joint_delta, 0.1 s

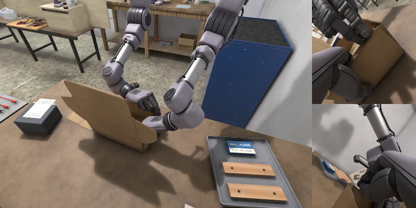R joints 11 -4 57 88 -73 -115, 424 29 92, 21 72 -66, 11 65 75, 0, tips 15 50 120, 21 55 127, 5 49 124, -12 44 54, -28 41 49. L joints 25 -10 45 40 -63 -114, 505 39 27, 26 -13 -96, 10 99 -10, 6, tips 14 -37 124, 22 -59 125, 5 -57 126, -12 -56 122, -31 -63 109. Torso joints 705. Base. Camera 822 214 561, -66 -31 -69, -43 90 1

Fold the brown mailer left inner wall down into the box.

R509501472502503485500t499491502i499494498m500501501r500501498l500501499 L499500504499499502494t500494498i500502500m500503499r500501499l500500500 B500500500
